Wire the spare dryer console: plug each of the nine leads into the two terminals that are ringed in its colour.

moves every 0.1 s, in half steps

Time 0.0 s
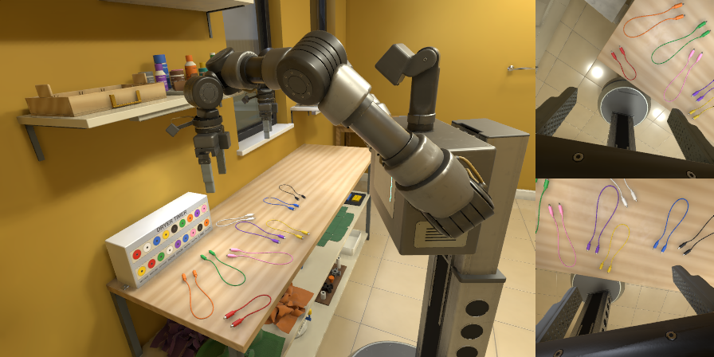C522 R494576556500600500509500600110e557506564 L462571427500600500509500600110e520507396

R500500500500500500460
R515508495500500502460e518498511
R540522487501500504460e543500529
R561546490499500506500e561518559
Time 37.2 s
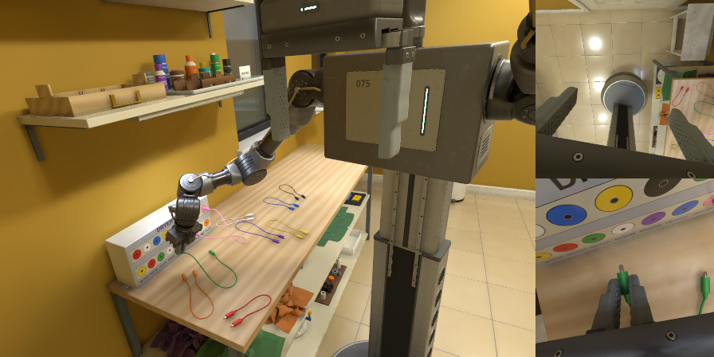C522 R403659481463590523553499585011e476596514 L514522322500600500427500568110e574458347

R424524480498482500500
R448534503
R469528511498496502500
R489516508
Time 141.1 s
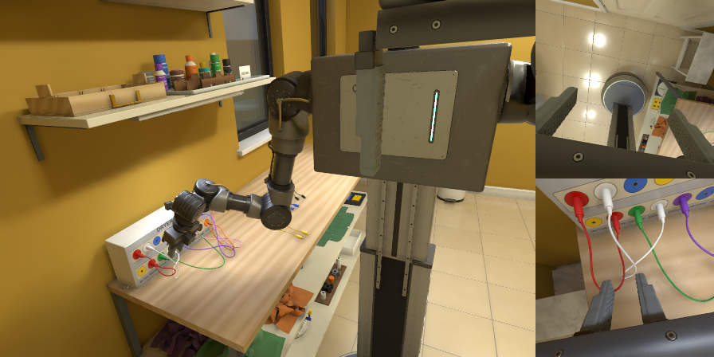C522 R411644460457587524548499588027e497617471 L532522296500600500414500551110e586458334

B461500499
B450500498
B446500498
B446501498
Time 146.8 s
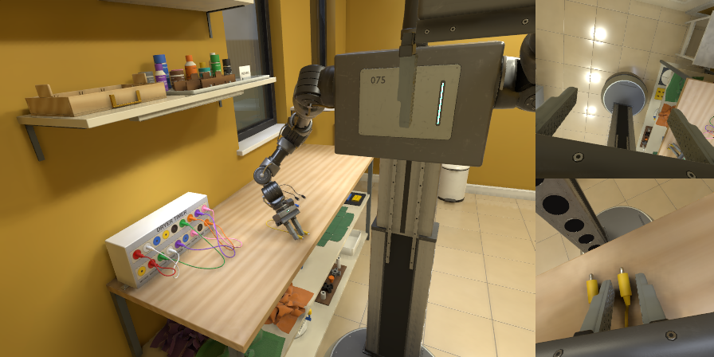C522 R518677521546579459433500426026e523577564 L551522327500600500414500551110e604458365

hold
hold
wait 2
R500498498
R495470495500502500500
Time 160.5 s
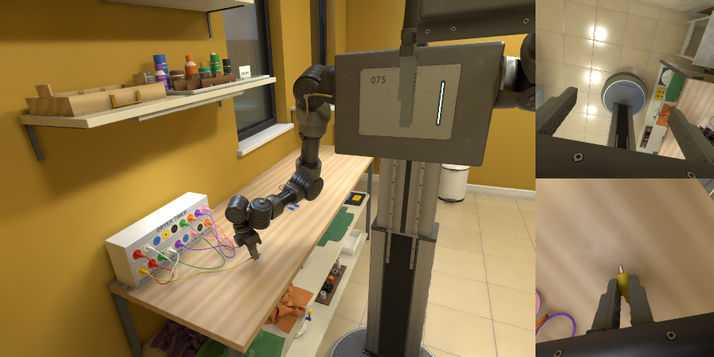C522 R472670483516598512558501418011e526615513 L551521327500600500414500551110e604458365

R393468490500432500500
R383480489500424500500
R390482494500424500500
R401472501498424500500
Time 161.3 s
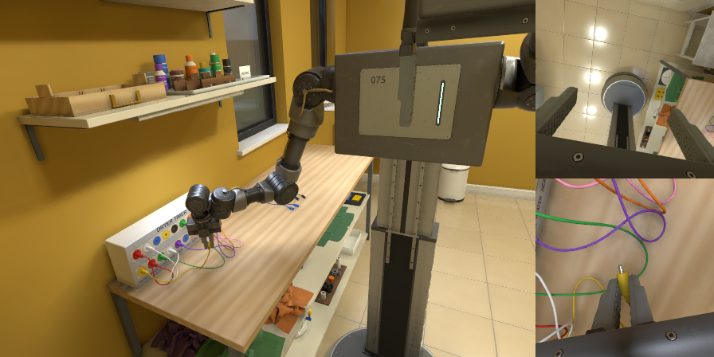C522 R432655484497598520599500515011e502613505 L551521328500600500414500551110e604458365

R426452508500422500500
R424448509500422502500
R425450511500422502500
R425452511500422502500
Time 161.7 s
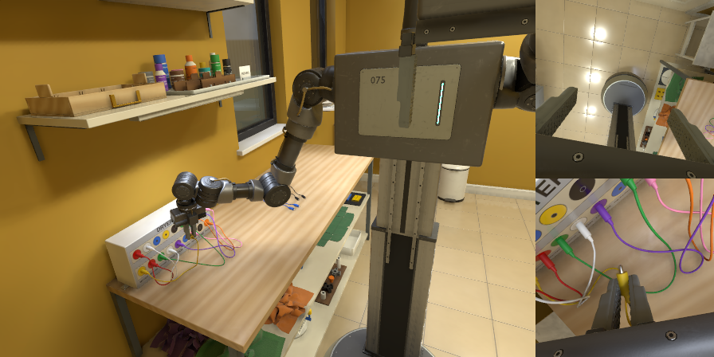C522 R416645486486598515575500566011e496611499 L551522327500600500414500551110e604458365

R423468513500430500500
R420498520502444500500
R431524522502462502500
R451536520
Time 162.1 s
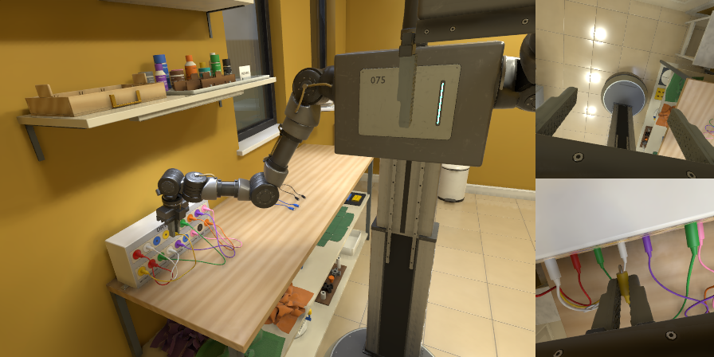C522 R401646489482598510547500588011e487608492 L551522327500600500414500551110e604458365

R474530515500496502500
R491514508
hold
hold
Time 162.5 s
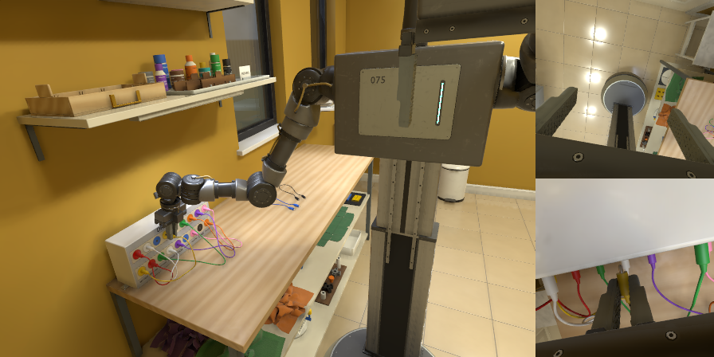C522 R399649491481598510547500588011e485607491 L551521327500600500414500551110e604458365

hold
R496500501500500498500
R492500503
R491500506500502498500
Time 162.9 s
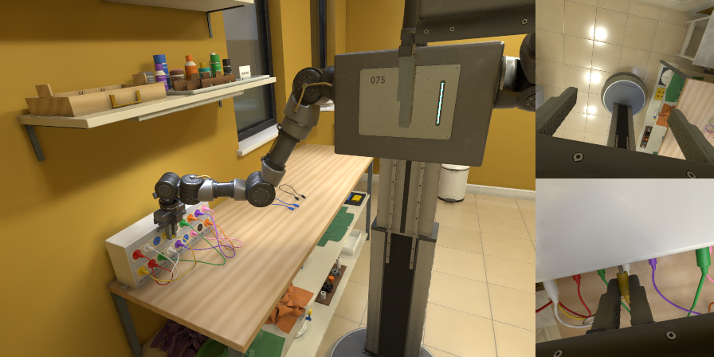C522 R398649491483598510547500588011e484607491 L551522327500600500414500551110e604458365

R491498508
R489498508
R489498506
R487498506
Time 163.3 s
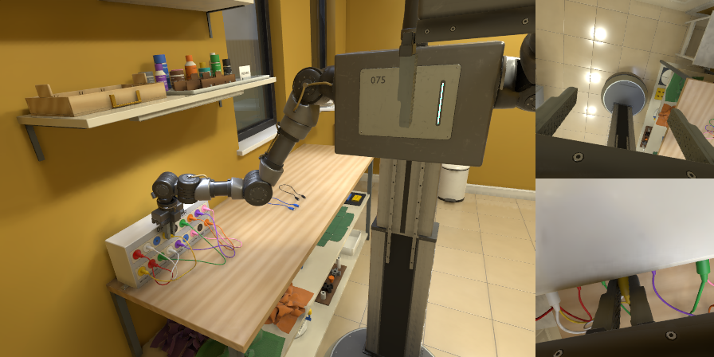C522 R396649492484598510548499588011e482605491 L551522327500600500414500551110e604458365

R485498507
R483498509
R479498510
hold
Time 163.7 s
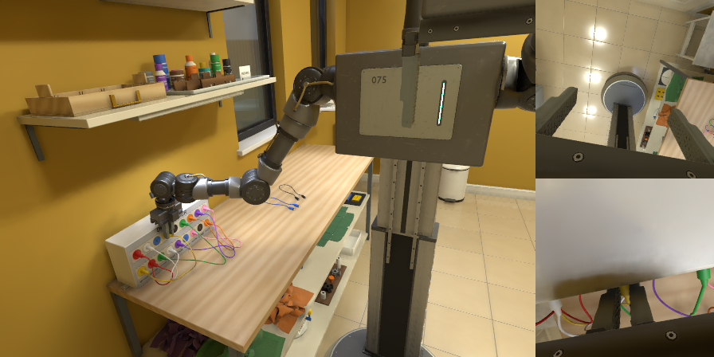C522 R395649493485598509548499588011e480604491 L552522327500600500414500551110e604458365

hold
R490498504
R494498501
R498498498
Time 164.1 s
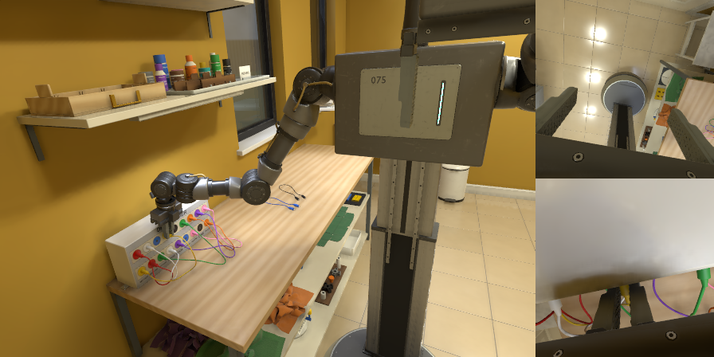C522 R395649493484598509548499588011e481604491 L551522327500600500414500551110e604458365

R502498498
R504498497
hold
hold
R502498500
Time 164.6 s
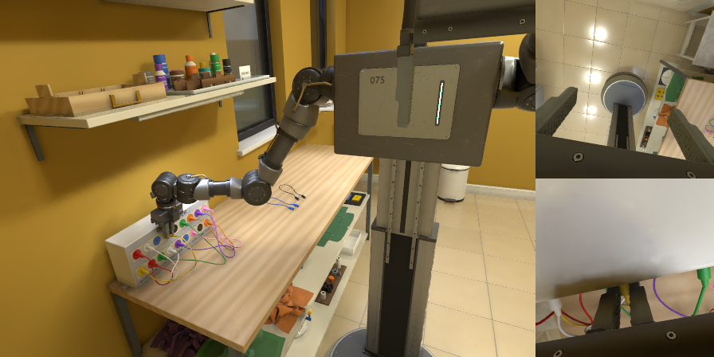C522 R395649493483598510548500588011e482605491 L550521327500600500414500551110e604458365

hold
hold
hold
R502498498500500500515
hold
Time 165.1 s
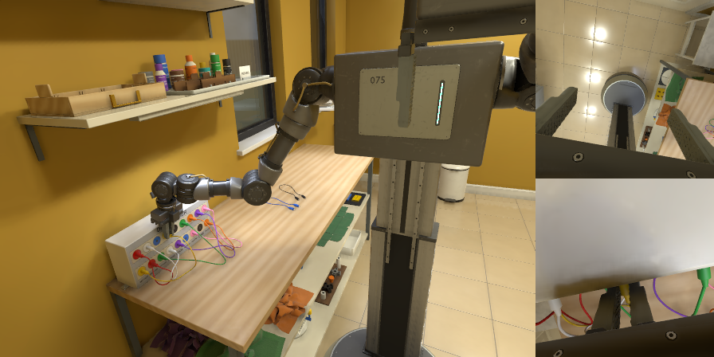C522 R395649493483598510548500588011e481605491 L551521327500600500414500551110e604458365

hold
hold
R506490499
R519466495498502500500
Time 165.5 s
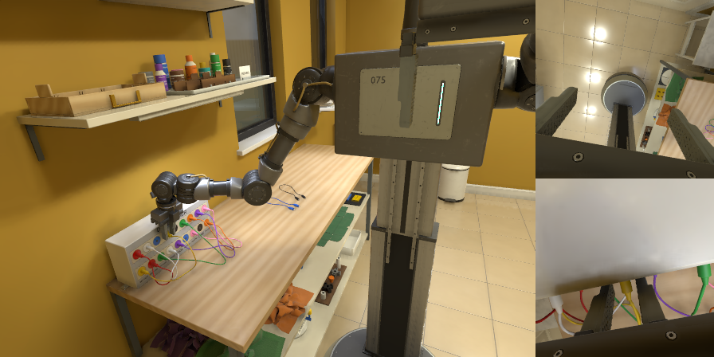C522 R395648492483598510548500588026e482605491 L551522327500600500414500551110e604458365

R541452505500512502500
R573464534503530504500
R596488565505548505500
R603508584505558505500
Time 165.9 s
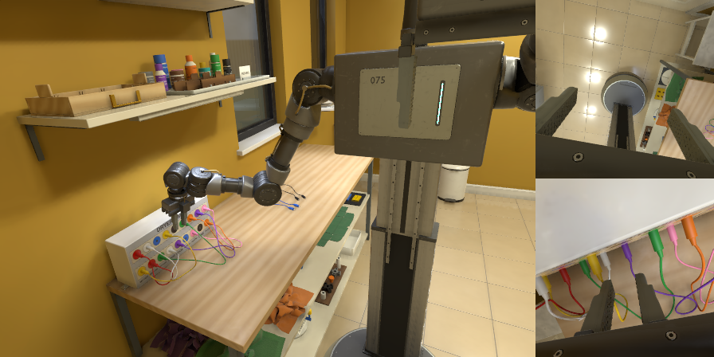C522 R409641499482597515564500577026e492610500 L551522327500600500414500551110e604458365

R600520591505560505500
R599526593507560505500
R599526593509558503500
R598524591509558503500
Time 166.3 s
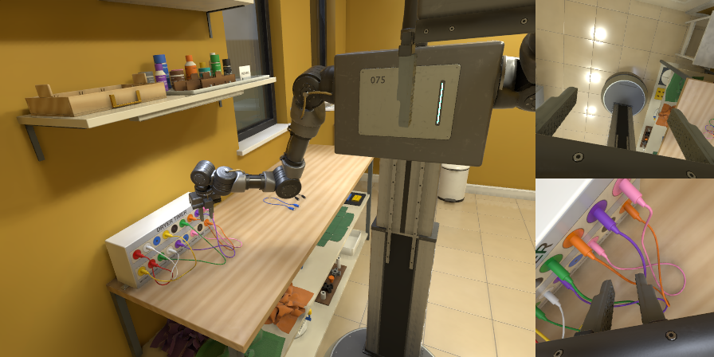C522 R429646518487596526590501543026e510612517 L551521327500600500414500551110e604458365

R600524591509560503500
R602524588508560501500
R602524588510560498500
R600524589510558498500
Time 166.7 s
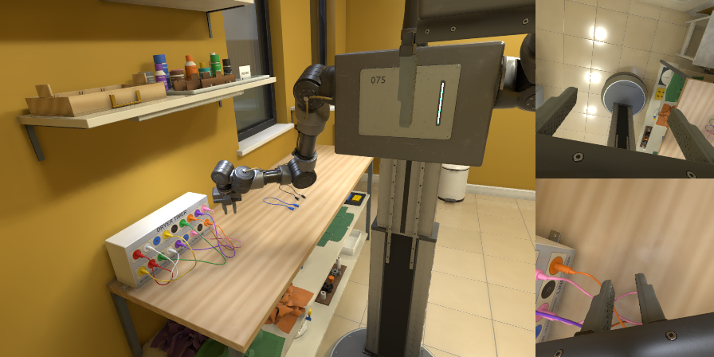C522 R450650536499594535600500501026e525608530 L551521327500600500414500551110e604458365

R602524588510558498500
R602524586510560496500
R602522586510560496500
R601522584507558495500
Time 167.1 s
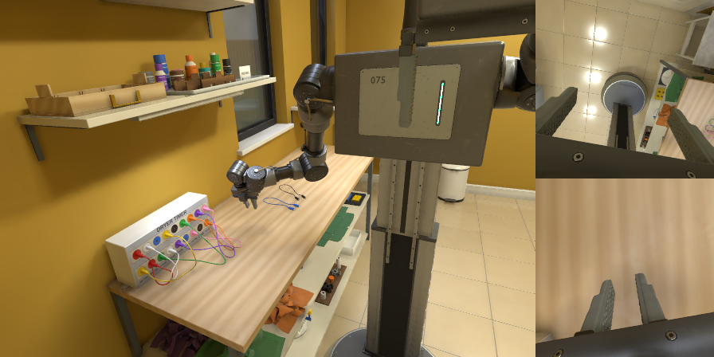C522 R472655554517591537591500459026e537605536 L551522327500600500414500551110e604458365

R601522584507558495500
R601524582507558495500
R601524580507562493500
R596522575507570493500
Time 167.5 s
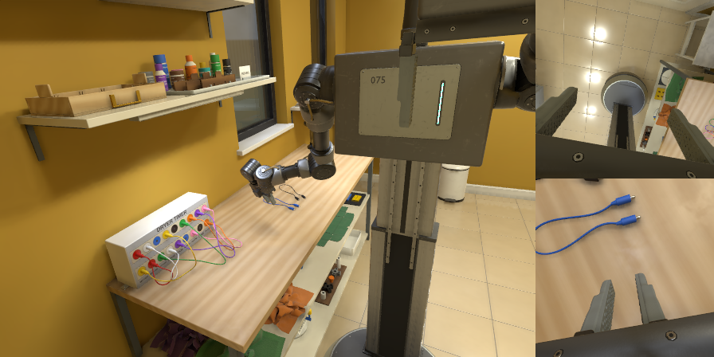C522 R493660572535589530565500424026e545604536 L551522327500600500414500551110e604458365

R586518565505574493500
R571516551503576493500
R558514541501576494500
R548512534501578494500
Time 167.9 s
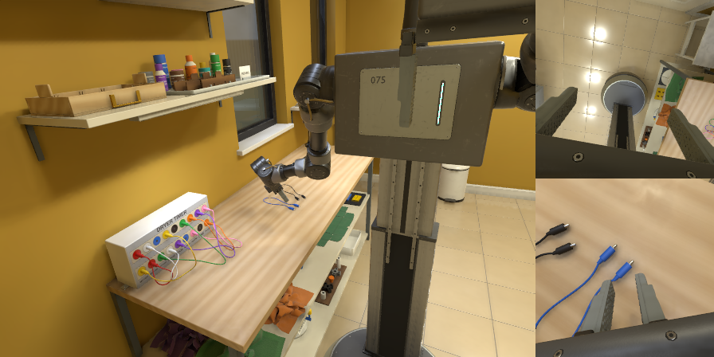C522 R509664583550586508516500401026e539604537 L551521327500600500414500551110e604458365

R546510533501576494500
R541510530499568496500
R535508525499560496500
R525506518499546496500
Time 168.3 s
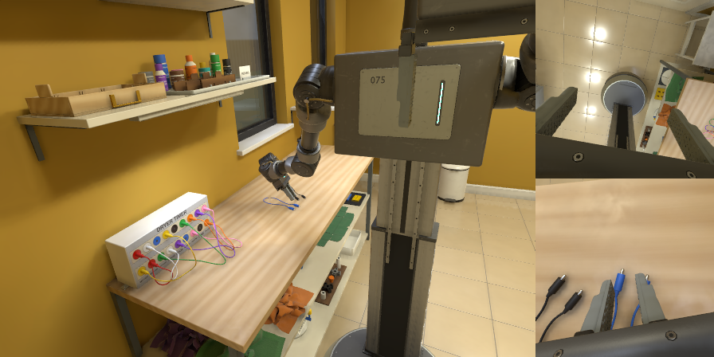C522 R519666590550584481465500406026e528601541 L551521327500600500414500551110e604458365

R514504512500530498500
hold
hold
hold
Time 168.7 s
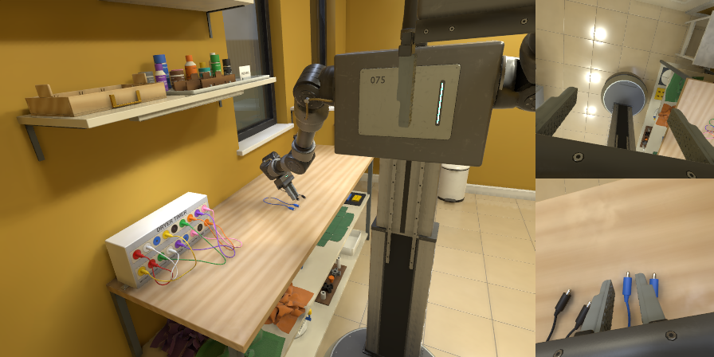C522 R520667591548584474453500412026e524600543 L551521327500600500414500551110e604458365

R502500500500500500500
hold
hold
R498504500500508500500
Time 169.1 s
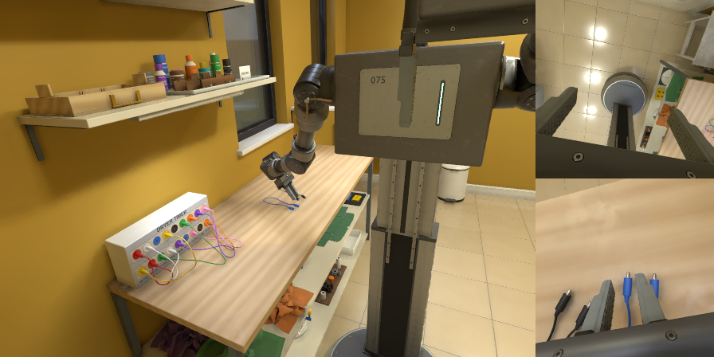C522 R521667591548584474453500412026e524600543 L551521327500600500414500551110e604458365

R498512500500518500500
R498518500502526500500
R502522500502528500500
R502528502500526500500
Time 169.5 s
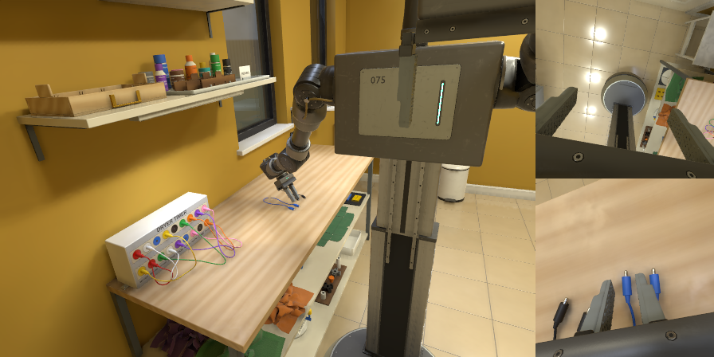C522 R521670591543584467439500421026e517597545 L551522327500600500414500551110e604458365

R502534502500520500500
R500532500500512500500
R500528500
R498518500
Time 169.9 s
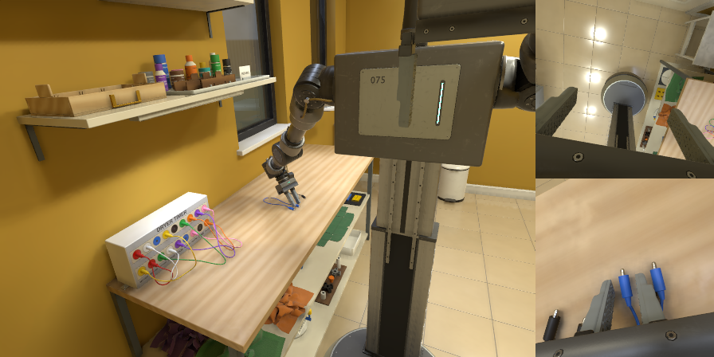C522 R521677591540584462431500427026e511592549 L551521327500600500414500551110e604458365

hold
hold
hold
hold
R500502502500500500473
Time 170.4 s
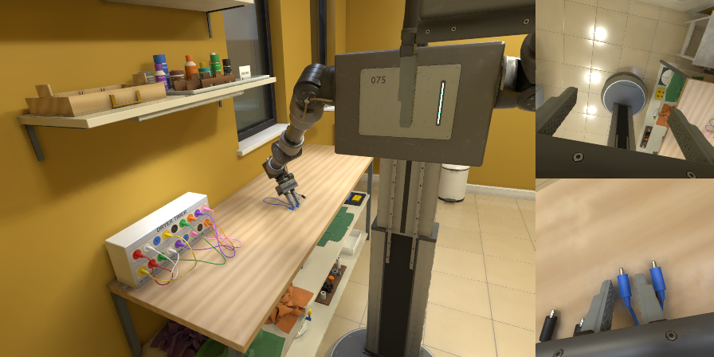C522 R521677591540584463431500427026e511591550 L551522327500600500414500551110e604458365

hold
hold
R500502500
hold
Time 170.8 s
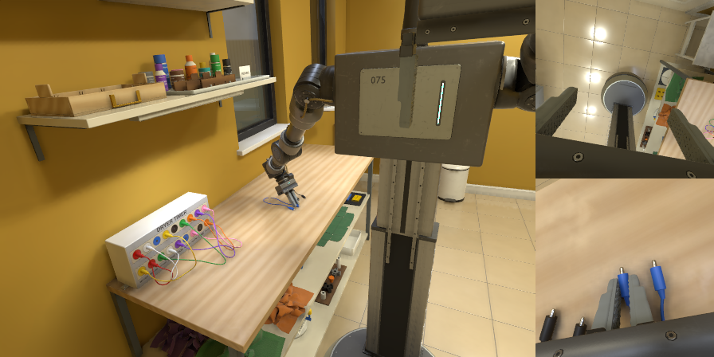C522 R520677591540584462431500427011e511591550 L551522327500600500414500551110e604458365

hold
R500490500
R500460498502496500500
R493440495505482503500
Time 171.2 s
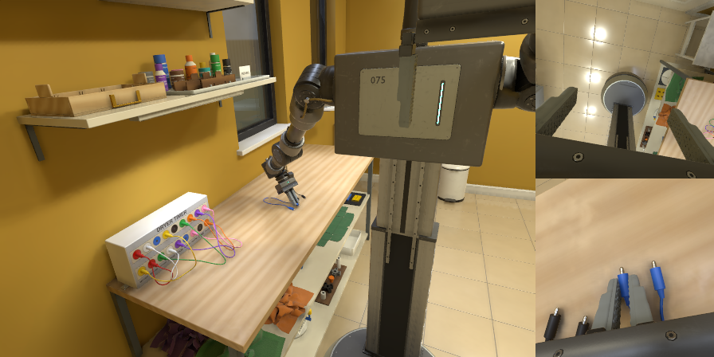C522 R521674591540584464432501427011e512593548 L551521328500600500414500551110e604458365

R482448491508456513500
R475470482510434521500
R472490476508426525500
R471500474504426526500
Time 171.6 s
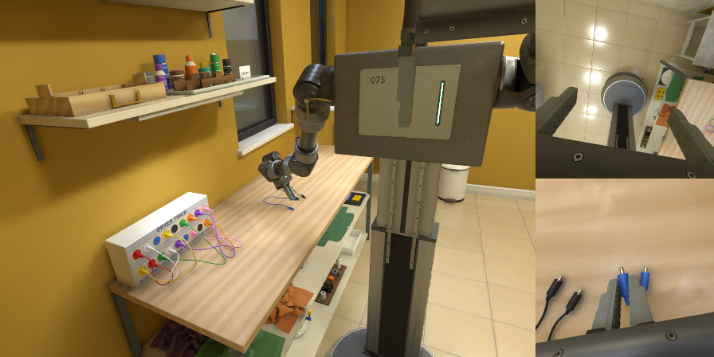C522 R516667589539591486466501406011e529603540 L551522327500600500414500551110e604458365

R470504479502426526500
R468504479500426526500
R468502479498426527500
R468500477494426527500
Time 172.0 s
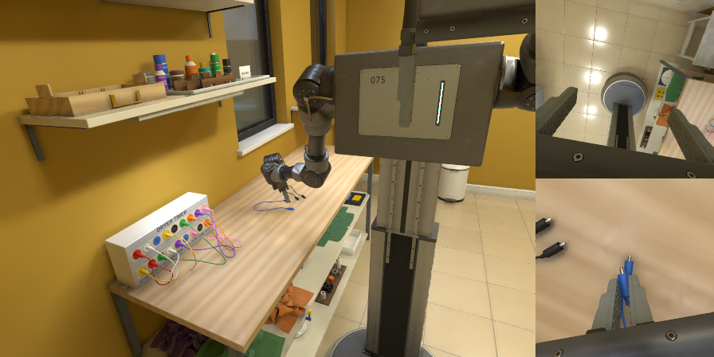C522 R509667584523597504519499402011e538610526 L551521327500600500414500551110e604458365

R469500475492428524500
R464500469489426520500
R457496461490424516500
R447490448493424509500
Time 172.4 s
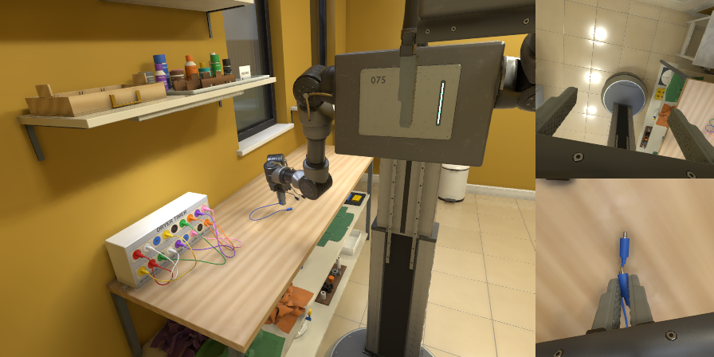C522 R502667578505600505567500426011e534616513 L551521327500600500414500551110e604458365

R432484432500426500500
R422476422509428494500e533504476
R415472415515432493500e539500493
R412470413517436495500e535494512
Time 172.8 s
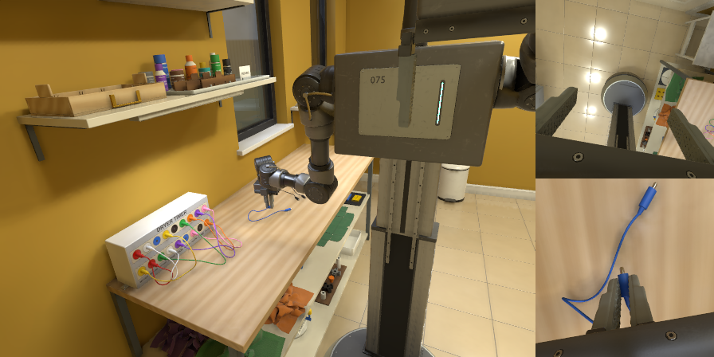C522 R486662563504599513595500469011e540616509 L551522327500600500414500551110e604458365

R410472414518436499500e524488533
R408472414518436501500e509486541
R406472412519436503500
R406470410519436505500
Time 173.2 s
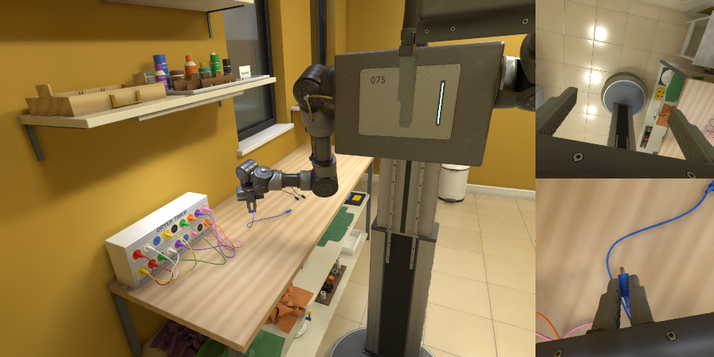C522 R467656544496596527599500516011e543613518 L551522327500600500414500551110e604458365

R406470412517438507500
R404470411518436509500
R402470409518436511500
R402470409516436513500
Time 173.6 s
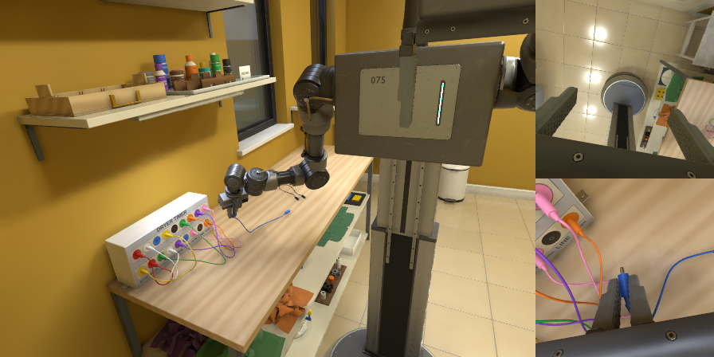C522 R447650526476591534581500558011e533609528 L551522327500600500414500551110e604458365

R400474409513436514500
R398492422511442514500
R399528454508458513500
R402558484506474509500
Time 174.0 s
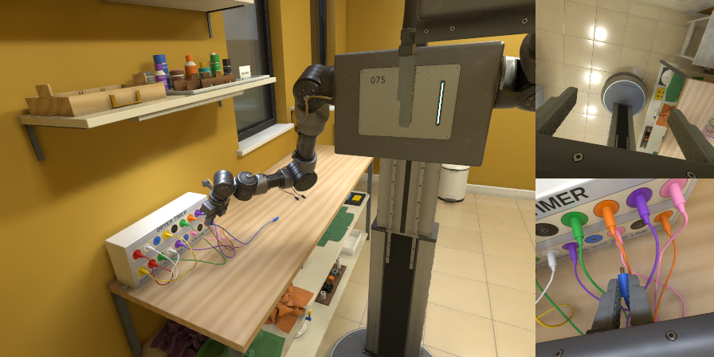C522 R426649511455585528552500585011e522611524 L551521327500600500414500551110e604458365

R415572502501488504500
R430570506
R448556503
R464536500
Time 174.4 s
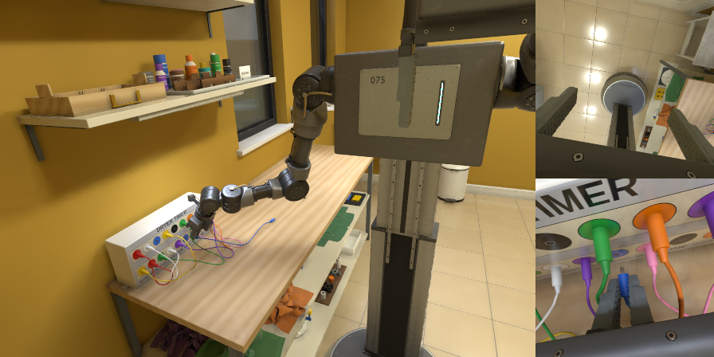C522 R411663510453584525547500588011e513614512 L551522327500600500414500551110e604458365

R482518499
hold
R502500502
hold
